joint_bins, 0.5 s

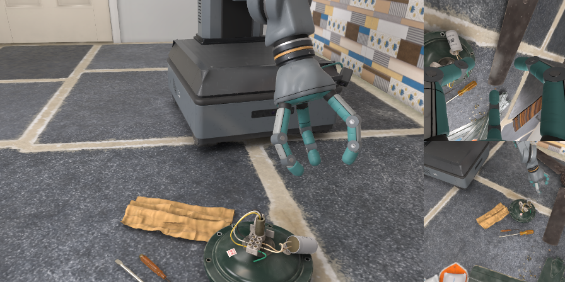R joints 18 83 55 40 25 -47, 778 -168 262, 48 12 -87, 84 -34 42, 67, tips 0 -41 147, 36 21 147, -36 21 147. Torso joints 117. Camera 1191 -452 527, -86 24 -45, 27 96 1

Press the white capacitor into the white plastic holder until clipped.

128 132 124 128 128 128 120 128 128 128 128 128 128 128 128 128 94
